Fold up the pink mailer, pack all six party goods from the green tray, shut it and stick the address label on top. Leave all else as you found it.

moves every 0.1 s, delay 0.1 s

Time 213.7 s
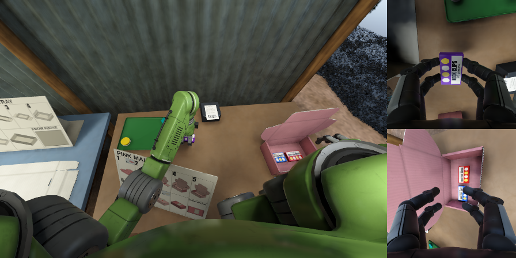C559 R633631304511587548511547413043t518470646i518530647m482530647r482471647e564618256 L491652331500600500516500599037t519526646i518472646m482473646r482526646e459611264

B497465500
B496455500
B495449500
L503500499 B495446500
B495446500
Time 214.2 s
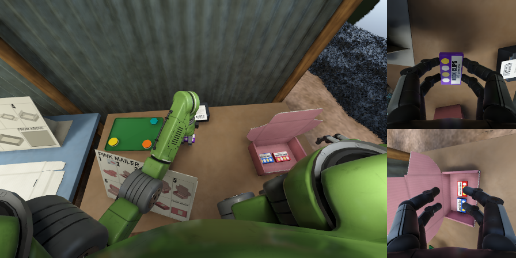C559 R633631304511587548511547413043t518470646i518530647m482530647r482471647e561618256 L491652331499600500516500599037t519526646i518472646m482473646r482527646e456611264

B496449500
B496456500
B497465500
B498476500
B499488500
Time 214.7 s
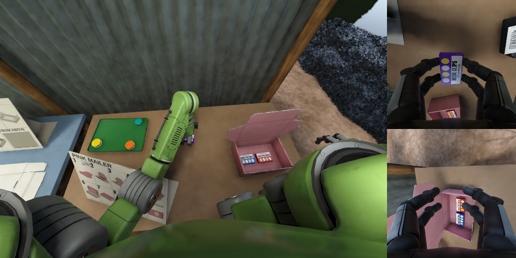C559 R632632304511587548511547413043t518470646i518530647m482530647r482471647e560618256 L490652331499600500516500599037t519526646i518472646m482473646r482526646e456611264

hold
hold
L498499499
hold
hold
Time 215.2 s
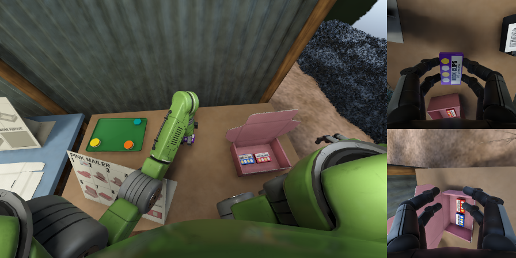C559 R633631304512587548511547413043t518470646i518530647m482530647r482471647e564618256 L491652331500600500516500599037t519526646i518472646m482473646r482527646e460611264

hold
hold
hold
hold
hold
